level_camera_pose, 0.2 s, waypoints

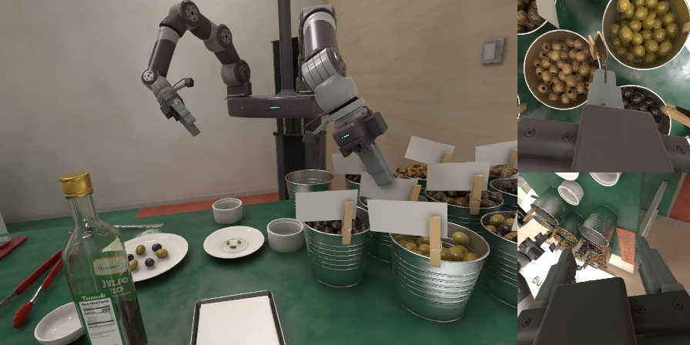R -223 106 920, 60 68 -42, -7 57 82, 72. L 221 178 503, 46 87 -17, -59 16 -79, 0. Camera 376, -2 29 96, 100 7 0
R444527480560568458493557582072 L555544376546587483441516421000

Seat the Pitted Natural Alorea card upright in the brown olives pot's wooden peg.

L555544376546587483440516422000
